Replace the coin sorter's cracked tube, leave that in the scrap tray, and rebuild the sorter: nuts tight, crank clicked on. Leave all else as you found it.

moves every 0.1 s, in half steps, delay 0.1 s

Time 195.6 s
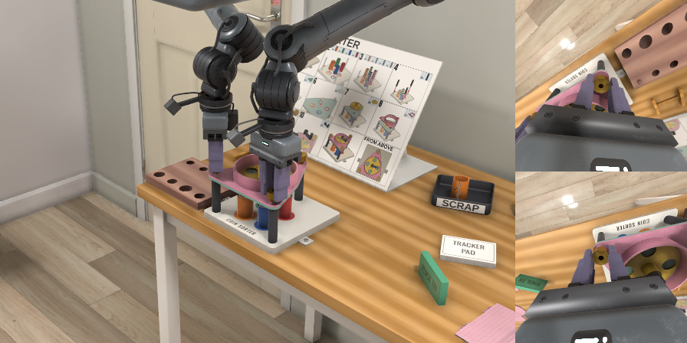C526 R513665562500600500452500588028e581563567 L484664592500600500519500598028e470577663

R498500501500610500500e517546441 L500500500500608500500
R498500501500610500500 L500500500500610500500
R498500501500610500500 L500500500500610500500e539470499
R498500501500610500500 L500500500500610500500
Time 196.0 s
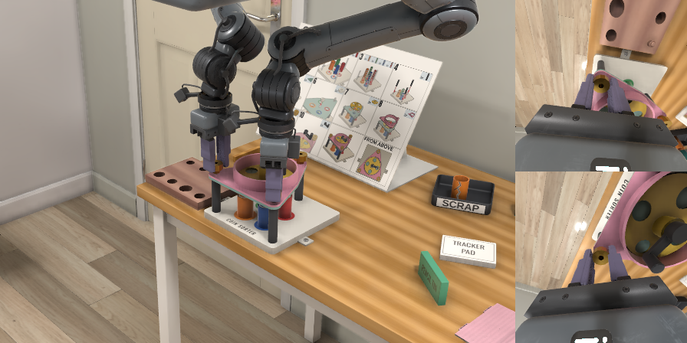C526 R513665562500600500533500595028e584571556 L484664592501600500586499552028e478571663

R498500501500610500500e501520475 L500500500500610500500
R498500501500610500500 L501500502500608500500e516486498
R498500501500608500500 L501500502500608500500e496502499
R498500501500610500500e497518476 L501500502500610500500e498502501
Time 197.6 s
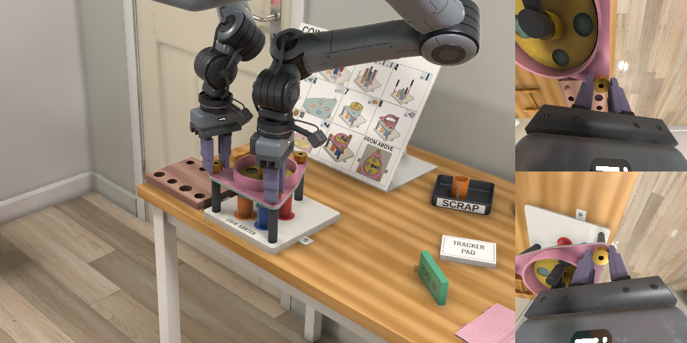C526 R513665562500600500448500414028e584577548 L484664592499600500405499467028e482568662

R500500500500610500500e499498504 L500500500500608500500e500502500
R500500500500608500500e499502498 L500500500500608500500
R500500500500608500500e500500500 L500500500500610500500e527480494
R500500500500600500500 L500500500500600500500
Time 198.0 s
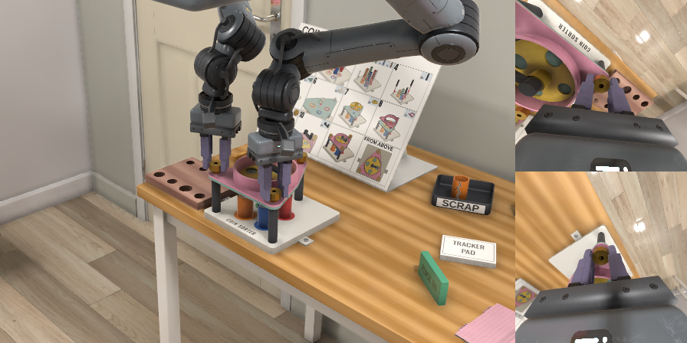C526 R513665562500600500400500490028e584577548 L484664592500600500417500556028e486565662

R500500500500576500500 L500500500500576500500
R500500500500560500500e498510486 L500500500500558500500
R500500500500554500500 L499500498500552500500e543466484
R500500500500544500510 L500500500500544500510e572442461
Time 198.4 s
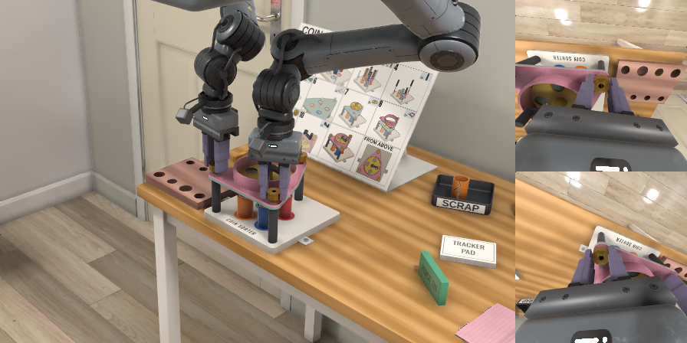C526 R513665562500600500405500532028e584580545 L484664592500600500447500585028e493560659

R500500500500522500500 L500500500500524500500
Le516486491
hold
R500500500 L500500500500498500500
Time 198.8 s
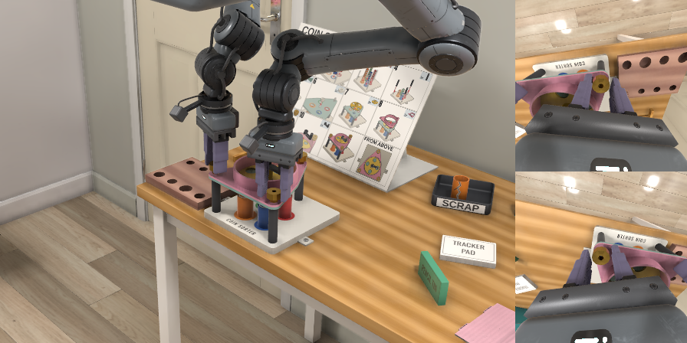C526 R513665562500600500409500541038e583581544 L484664592500600500456500590038e500554655

hold
hold
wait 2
R500500500500454500500 L500500500500454500500
R500500500500408500500 L500500500500406500500
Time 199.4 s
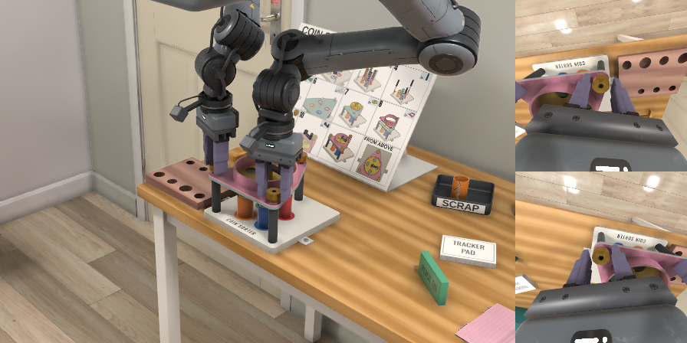C526 R513665562500600500404500527038e583580545 L484664592500600500444500583038e498556656

R498500501500392500500e505474534 L500500500500392500500e430556539
R500500500500390500500 L500500500500392500500e403574540
R500500500500390500500 L499500502500392500500
R500500500500392500500 L500500500501392498500
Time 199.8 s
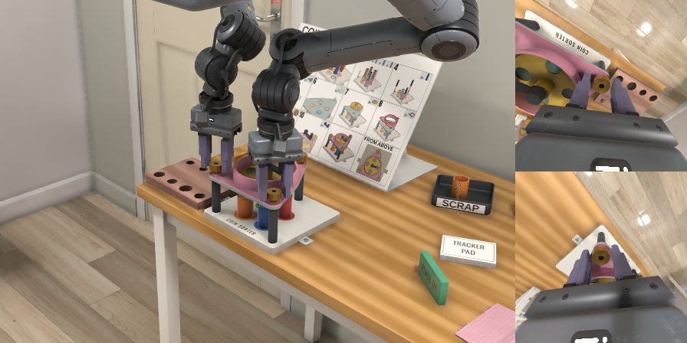C526 R513665562500600500415500447038e584574552 L483664592499600500401499514038e482568663

R502500501500392500500e497470540 L502500499501392498500
R500500500500390500500 L499500498500390500500
R499498502500390500500e497480526 L500500500500390500500e471520502
R500498500498392501500e497490513 L500500500500392500500
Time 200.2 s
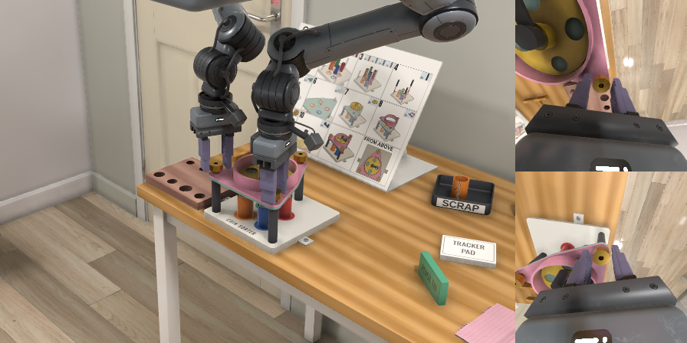C526 R513665562500600501473501404038e583569560 L484664592500600500418500443038e474574663

R500500500500392500500e500500500 L500500500500392500500
R500500500500392500500e500500500 L500502500500390500500e472518497
R499500498500392500500e500500500 L499500498500392500500e493504498
R501500502500390500500e501502498 L501500502502392499500e496502499
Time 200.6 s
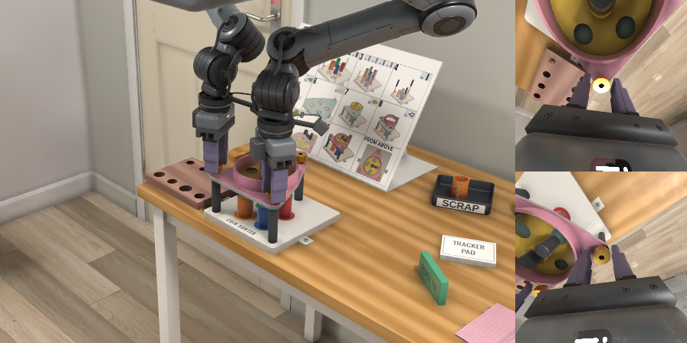C526 R513665562500600500553500415038e583568560 L484665592500600499487499401038e469577663

R500500500500390500500e501498502 L502500501502392499500e496504499
R500500500500392500500e501500498 L500500500500390500500e502498499
R500500500500392500500e502500499 L500500500500390500500e509494502
R500500500500390500500e502500499 L500500500500392500500e502500499
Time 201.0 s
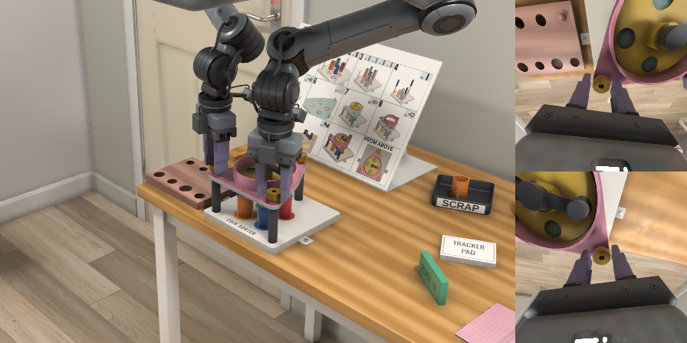C526 R513665562500600500600500492038e583568560 L484664592500600500572500431038e469577663

R500500500500390500500e501502498 L500500500500392500500e500502500
R500500500500392500500e501498502 L500500500500390500500e498502499
R500500500500392500500e501500498 L500500500500390500500e502500499
R500500500500390500500e500498500 L500500500500392500500e499502498
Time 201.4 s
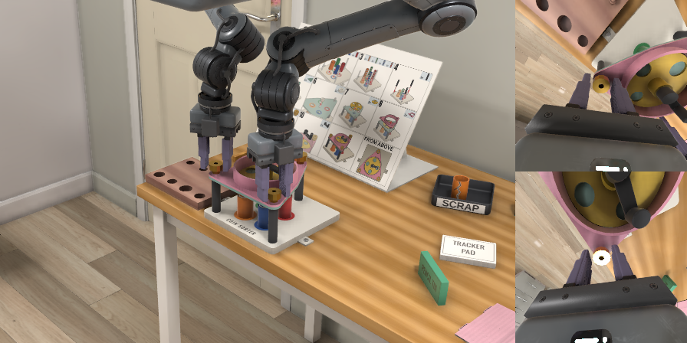C526 R513665562500600500572500569038e583568560 L484664592500600500600500507038e469577663

R499500498500390500500e500498500 L500500500500392500500e506498498
R500500500500392500500e500494506 L500500500500390500500e499502498
R500500500500392500500e499496504 L500500500500390500500e504500499
R500500500500390500500 L498500501500392500500e504500499
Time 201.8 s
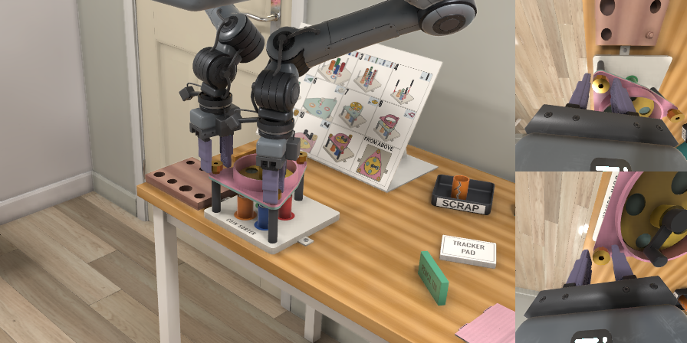C526 R513665562500600500497500600038e583568561 L484665592500600500561500579038e469577663

R500500500500390500500 L502500499500392500500e504498501
R501500502500396500500 L500500500500394500500
R500500500498418501500 L500500500500416500500e483510499
R499500498498440501500 L498500499500440500500
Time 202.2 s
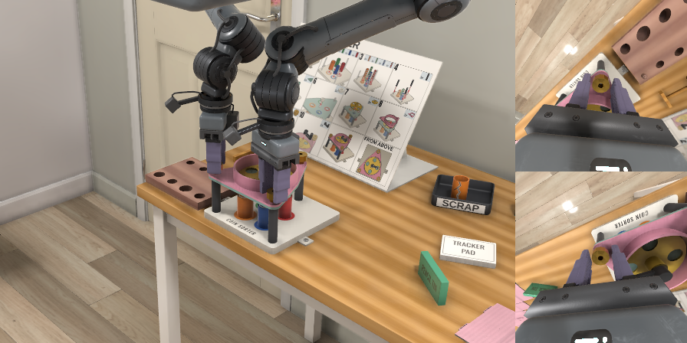C526 R513665562500600500429500571038e581562569 L484665592500600500491500600038e467579663

R500500500500450500500 L502500501500450500500
R498500501500452500500e472462549 L500500500500452500500
R498500501500464500500e457444568 L498500499500464500500
R502500501500484500500 L501500502500484500500
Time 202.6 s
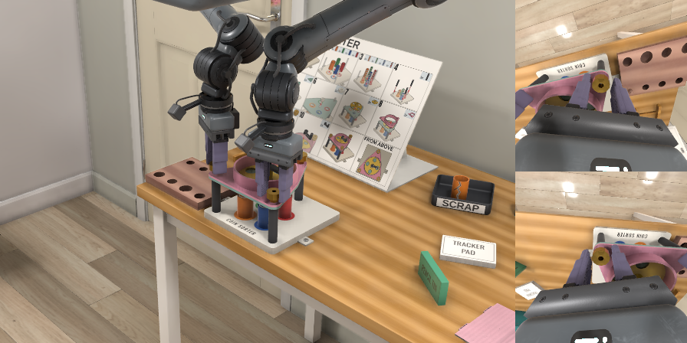C526 R513665562500600500409500542038e574554579 L484664592500600500457500590038e465581662

hold
L499500498
hold
hold
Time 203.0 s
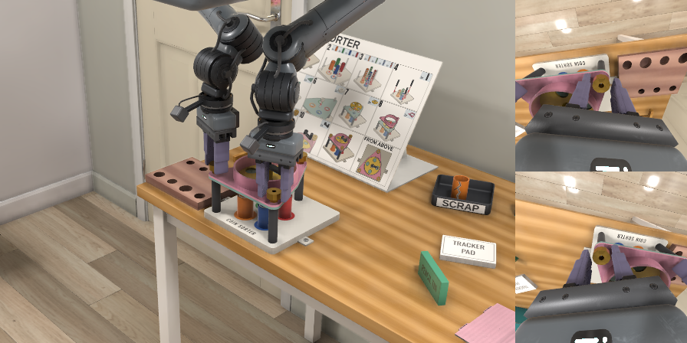C526 R513665562500600500409500541038e574553580 L484664592500600500456500590038e464581662

R500498500
R499498498500500500462 L500500500500500500462
R500498500
hold
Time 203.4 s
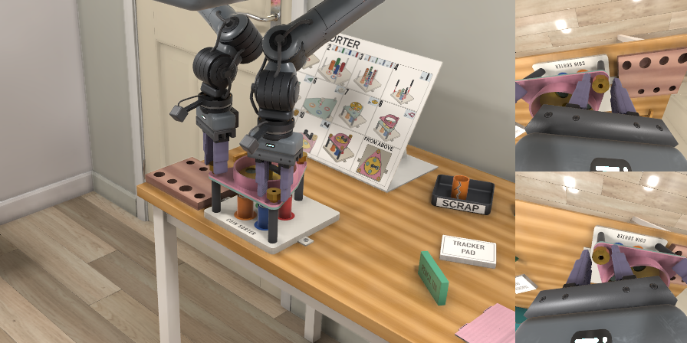C526 R513665562500600500409500541038e574553580 L484665592500600500456500590038e464581662

hold
hold
hold
R498500501500508500500 L500500500500508500500
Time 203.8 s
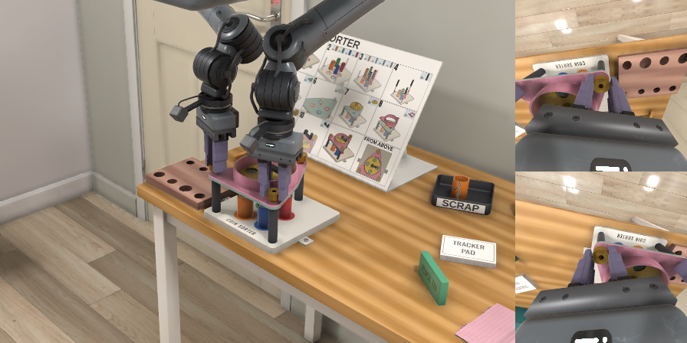C526 R513665562500600500409500541028e574552580 L484664592500600500456500590028e464581662

R498500501500546500500 L500500500500546500500
R498500501500588500500 L500500500500588500500e529480506
R496500501500606500500e545566423 L500500500500606500500
R496500501500608500500e548590391 L500500500500608500500
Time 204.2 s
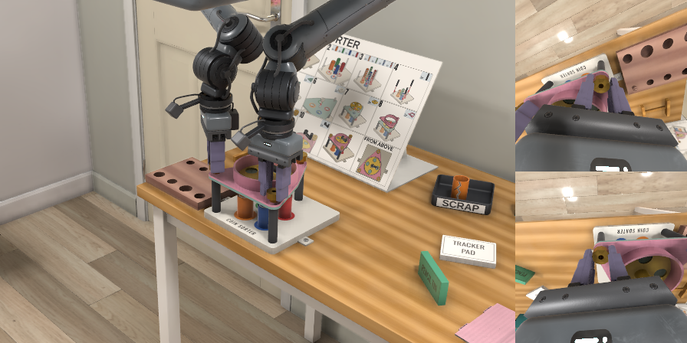C526 R513665562500600500444500583028e580560570 L484665592500600500510500599028e469577663

R498500501500610500500e529576404 L500500500500608500500
R498500501500610500500 L500500500500608500500
R498500501500610500500 L500500500500610500500
R498500501500610500500e500522471 L500500500500610500500e541468497
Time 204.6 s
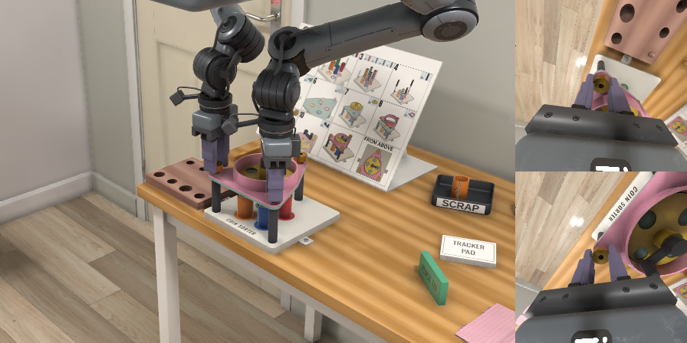C526 R513665562500600500514500599028e584573555 L484665592500600500574500567028e477572663

R498500501500610500500 L500500500500608500500
R498500501500610500500 L500500500500608500500e514488498
R498500501500610500500 L500500500500610500500e494504502
R498500501500610500500e498508492 L500500500500608500500e500500500
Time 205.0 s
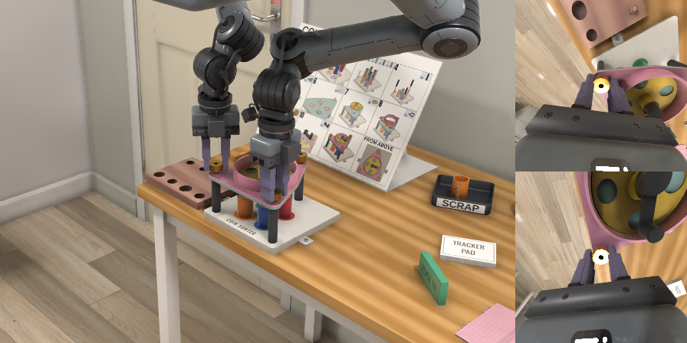C526 R513665562500600500583500556028e584578547 L484665592500600500600500490028e481568663

R499500502500610500500e499498504 L500500500500608500500e498502501
R499500502500608500500e499498504 L500500500500610500500
R499500502500608500500e498504499 L500500500500610500500e504496499
R499500502500610500500e497504497 L500500500500608500500e498502501
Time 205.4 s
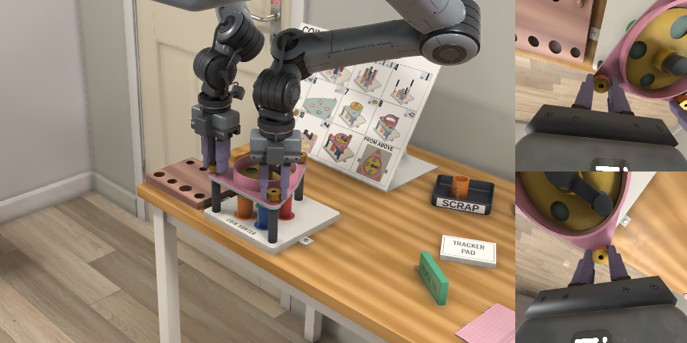C526 R513665562500600500597500476028e584578547 L484665592500600500559500419028e482568663

R501500502500610500500e499500502 L500500500500608500500e498502501
R501500502500608500500e498496509 L500500500500610500500e498502501
R501500502500608500500e499500502 L500500500500610500500e504498499
R501500502500610500500e498500501 L500500500500608500500e499502498
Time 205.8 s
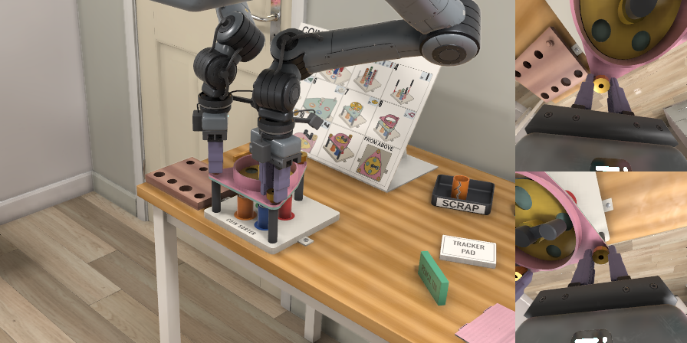C526 R513665562500600500547500412028e584578548 L484665592500600500480500402028e482568663

R500500500500610500500e498502499 L500500500500608500500e499500498
R500500500500610500500e500496506 L500500500500610500500e500500500
R500500500500610500500e500502500 L500500500500610500500e498502501
R500500500500610500500e500500500 L500500500500610500500e504498499
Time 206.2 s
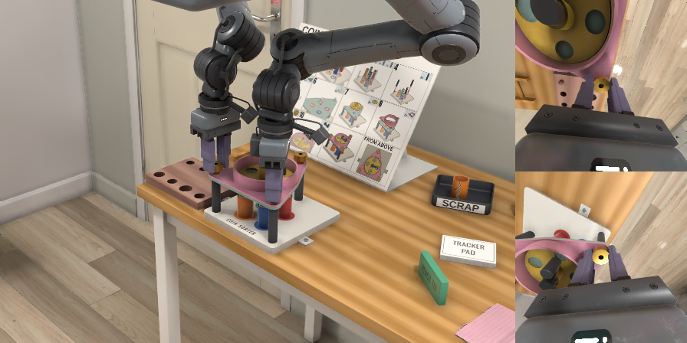C526 R513665562500600500466500406028e584578548 L484665592500600500414500450028e482568663

R500500500500608500500e498504494 L500500500500608500500e498500501
R500500500500608500500e500500500 L500500500500608500500e508494498
R500500500500610500500e499504496 L500500500500610500500
R500500500500606500500 L500500500500606500500
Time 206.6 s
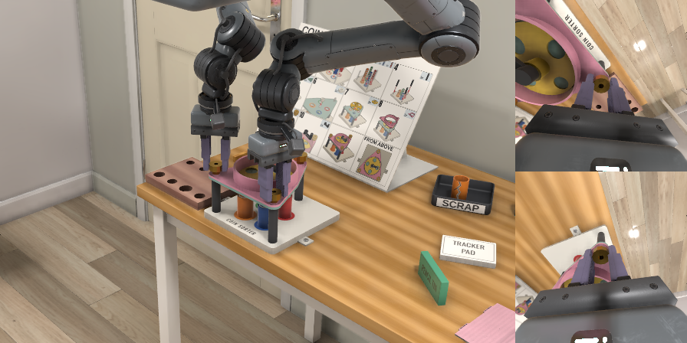C526 R513665562500600500407500463028e584578547 L484665592500600500405500530028e485566662

R500500500500588500500 L500500500500588500500
R500500500500570500500 L500500500500570500500
R500500500500562500500e498510484 L500500500500562500500e544466479
R498500501500548500510 L500500500500548500510e564448463
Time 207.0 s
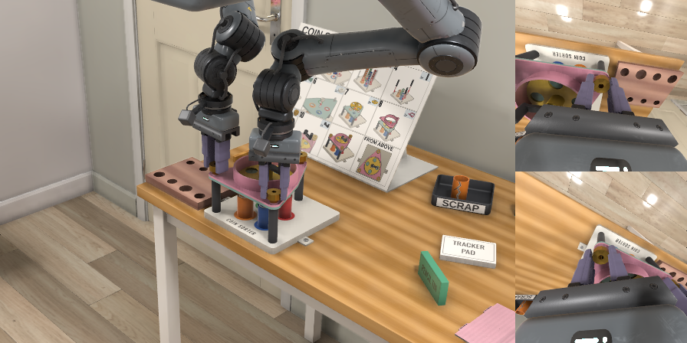C526 R513665562500600500403500526028e583582542 L484665592500600500442500581028e494559658

R498500501500524500500e502498506 L500500500500522500500
Le514488492
hold
L500500500500500500500
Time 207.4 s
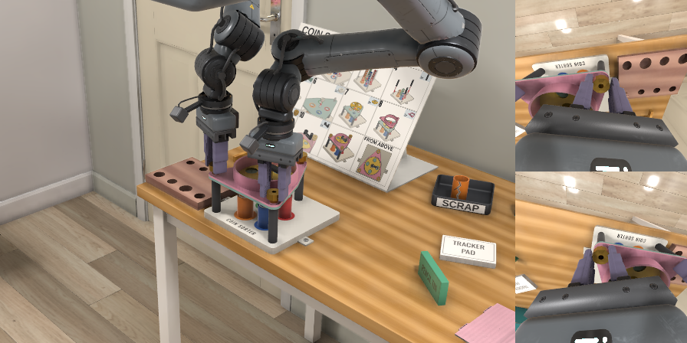C526 R513665562500600500409500541030e583581543 L484665592500600500455500589038e500554655

hold
hold
hold
hold
R500500500500452500500e505486517 L500500500500454500500
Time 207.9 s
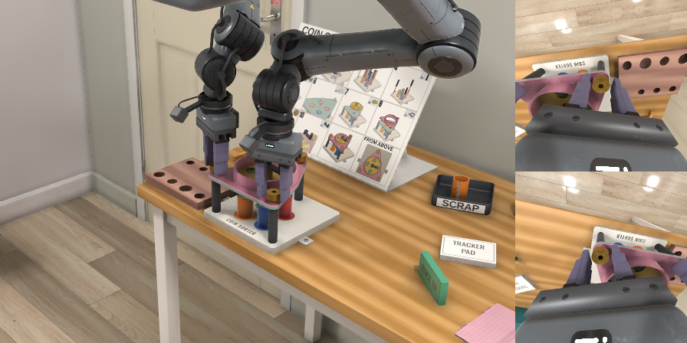C526 R513665562500600500409500541038e583581543 L484665592500600500455500590038e499555655

R500500500500406500500 L500500500500406500500
R501500502500392500500 L500500500500392500500e427558537
R500500500500392500500e504474536 L500500500500392500500e405574539
R499500498500392500500 L499500502500392500500
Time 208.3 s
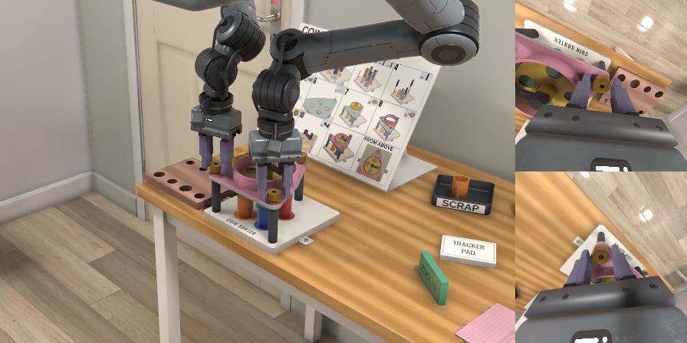C526 R513665562500600500410500456038e584576550 L483665592499600500403499523038e485566662

R500500500500392500500e500470537 L501500502502392499500
R502500499500392500500 L502500499502392499500
R500500500498390501500 L499500498500392500500
R500500500498390501500 L500502500499390498500e468524503
